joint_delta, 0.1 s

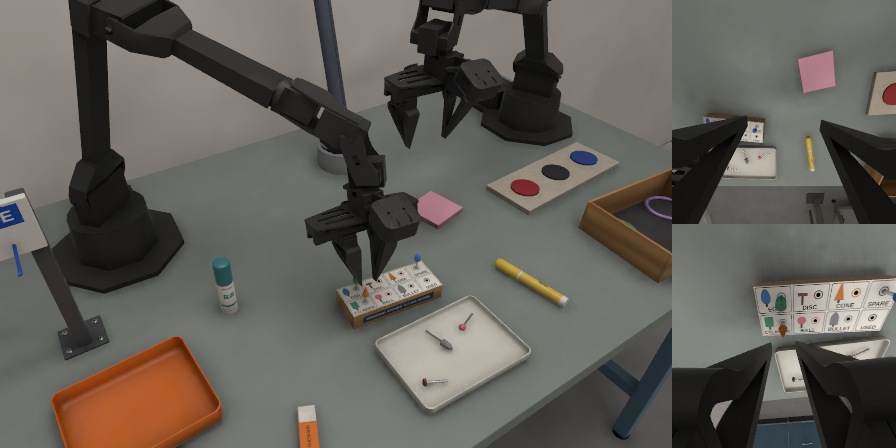R joints 46 16 98 -14 58 56, 398 -176 84, 26 -2 -97, 5 100 -1, 22. L joints 65 37 39 -1 103 64, 282 -3 200, 2 -1 -100, 1 100 -1, 66. Camera 842 -463 596, -69 37 -62, 48 88 -1

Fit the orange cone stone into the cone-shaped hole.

R500503500499499501500
